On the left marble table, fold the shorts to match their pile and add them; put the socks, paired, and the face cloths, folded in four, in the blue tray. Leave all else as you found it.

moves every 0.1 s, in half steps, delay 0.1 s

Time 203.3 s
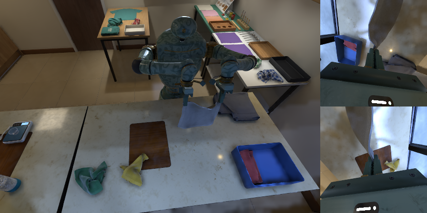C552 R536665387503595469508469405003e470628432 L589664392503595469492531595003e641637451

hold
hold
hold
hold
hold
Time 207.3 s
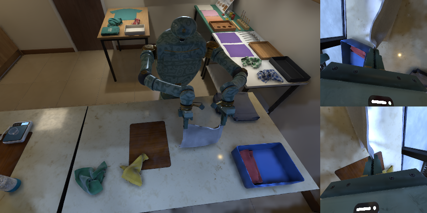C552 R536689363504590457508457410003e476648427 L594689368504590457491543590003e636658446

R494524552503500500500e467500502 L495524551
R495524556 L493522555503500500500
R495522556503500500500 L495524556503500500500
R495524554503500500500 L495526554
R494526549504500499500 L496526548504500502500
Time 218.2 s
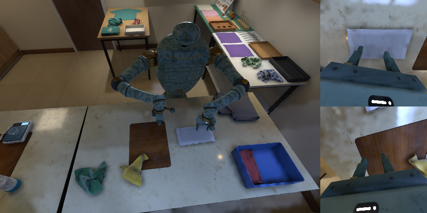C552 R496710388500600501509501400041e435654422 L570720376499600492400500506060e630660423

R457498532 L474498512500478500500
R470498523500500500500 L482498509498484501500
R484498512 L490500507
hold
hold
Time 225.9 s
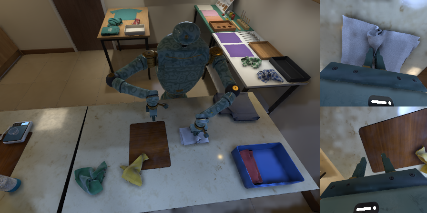C552 R487709395500600500509500400044e425654430 L565742377500600500401500487008e620672422

hold
hold
L498506501500500500506
hold
hold
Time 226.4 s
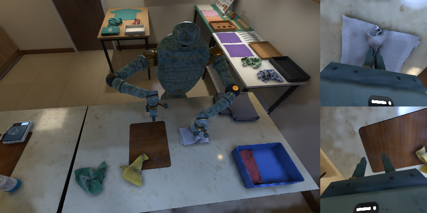C552 R487709395500600500509500400044e425654430 L565742377500600500401500488014e620672422

hold
L501506502500500500511
hold
L501504502500500500511
hold
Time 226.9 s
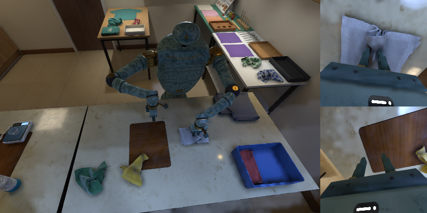C552 R487709395500600500509500400044e425654430 L564742377500600499401500488035e620673422

L500502500500500500511
hold
L501502502500500500511
hold
L500502500500500500505
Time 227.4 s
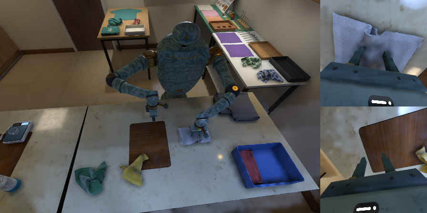C552 R487709395500600500509500400044e425654430 L564743377500600499401500488057e620673422

hold
hold
hold
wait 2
L501490502
L501478502
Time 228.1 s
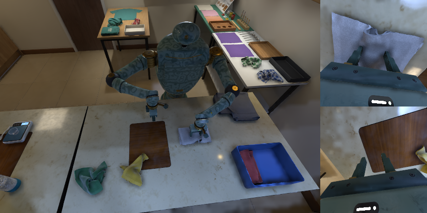C552 R487709395500600500509500400044e425654430 L564743377500600500401500488062e620673422

L500462500
L498448501
L500444503
L501446502
L500456500
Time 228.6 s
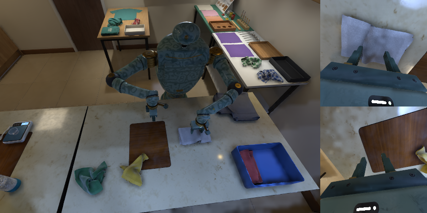C552 R487709395500600500509500400044e425654430 L564731378500600499401500488062e622667421

L498468501
L500482503
hold
hold
L500500500
L497500500500500500497
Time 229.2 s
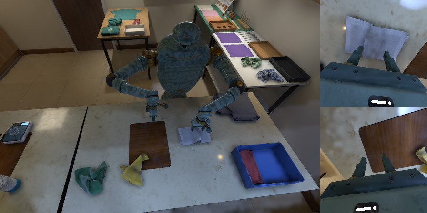C552 R487709395500600500509500400044e425654430 L565725378500600499401500488062e622662420

L482500499502500499500
L462500496500500497497
L441506491499498496500
L428512491501498494495
L428516491501498494500
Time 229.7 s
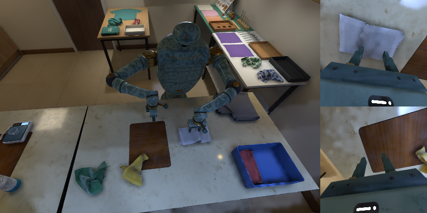C552 R487709395500600500509500400044e425654430 L555727376503600500401503487051e609663418

L436520491500498493497
L446532491500498493500
L452540493500500493500
L465542494501500494500
L478536497499500496500
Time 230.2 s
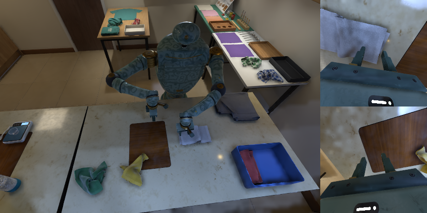C552 R487709395500600500509500400044e425654430 L541733374509600501401509486048e591666419

L492522499
L497508500
L500500500
hold
L501500502
L500512500
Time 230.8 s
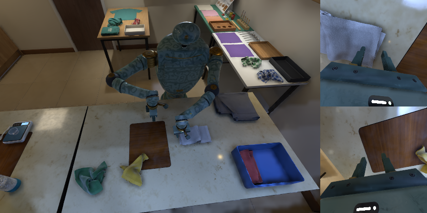C552 R487709395500600500509500400044e425654430 L538739373511599501402511486048e585669420

L500524500
L500524500
L501516502500500500492
L501506502
L504502502500500500485
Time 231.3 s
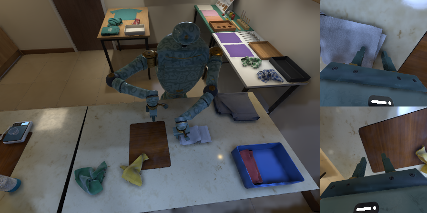C552 R487709395500600500509500400044e425654430 L538743373511599501402511486048e583672421

hold
L506500501500500500492
hold
L506500501500500500494
hold
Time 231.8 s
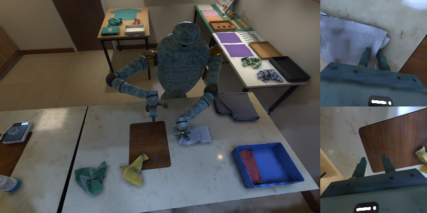C552 R487709395500600500509500400044e425654430 L539744373511599501402511486019e584672421

L504500502500500500493
L504500502
L506500501500500500496
L506500501
L504500502
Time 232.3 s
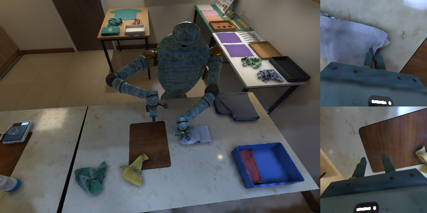C552 R487709395500600500509500400044e425654430 L540744374511599502402511486008e586672421

L504500502
L504500502
hold
L503500500
hold
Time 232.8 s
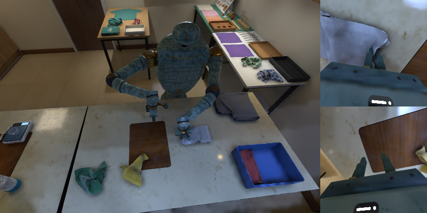C552 R487709395500600500509500400044e425654430 L541744374511599502402511486008e587672421

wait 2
L496492501
L492482499
L489470498500500497500
L488462501
L491456502500500497500
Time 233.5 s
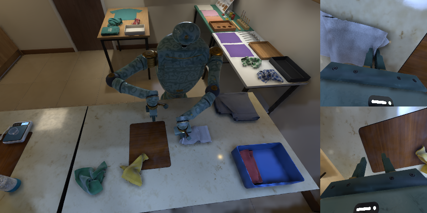C552 R487709395500600500509500400044e425654430 L539739373512599502402512486008e585669420

L498450501
L508450501500502500500
L518450504500504503500
L526456505499502506500
L531462504500502507500e556474491
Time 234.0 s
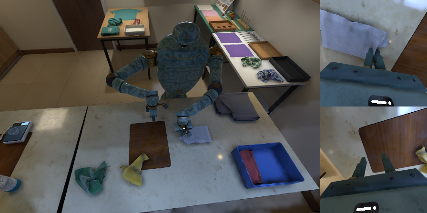C552 R487709395500600500509500400044e425654430 L541727374511599501401511487008e593662418

L535468504499502508500
L536472505500502510500
L539476506500502510500
L539482506499502508500
L534488505499500506500
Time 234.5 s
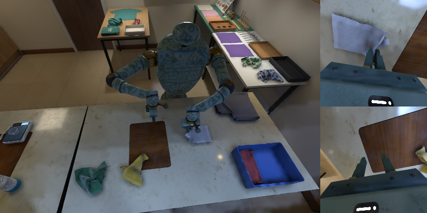C552 R487709395500600500509500400044e425654430 L549719374504600500401504489008e606659417

L524494505501500504500
L512496503
hold
hold
hold
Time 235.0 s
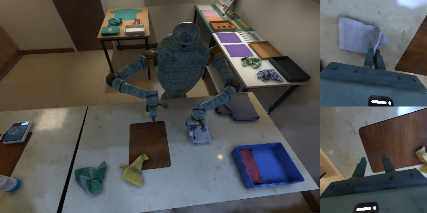C552 R487709395500600500509500400044e425654430 L555718375500600500401500489008e613659418

hold
L510500503499500506500
L520502503499502508500
L532504503498502511500
L539506506499502516500
L545510506497502520500
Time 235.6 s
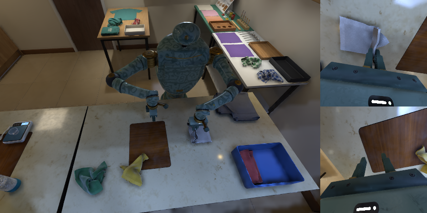C552 R487709395500600500509500400044e425654430 L560719376494600499401494490008e623661420

L548516507497502522500
L549518506498502524500
L546520505500502523500
L544526505498502521500
L542532506498502524500
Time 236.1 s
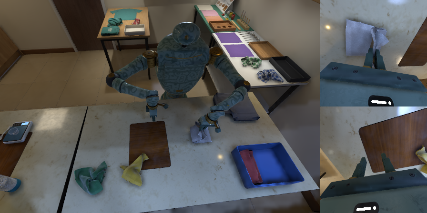C552 R487709395500600500509500400044e425654430 L572723377473596498404473492008e640670429

L539536506498502524500
L536538505497502522500
L528538504498500521500
L524536505499500518500
L515528504498500514500
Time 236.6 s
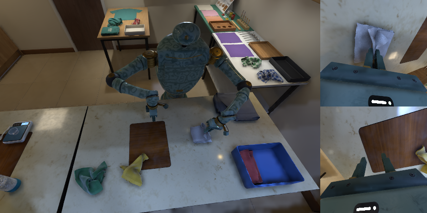C552 R487709395500600500509500400044e425654430 L581732378456590497411455494008e648678438

L510520503499500508500
L506510501499500506500
hold
L501500502
hold
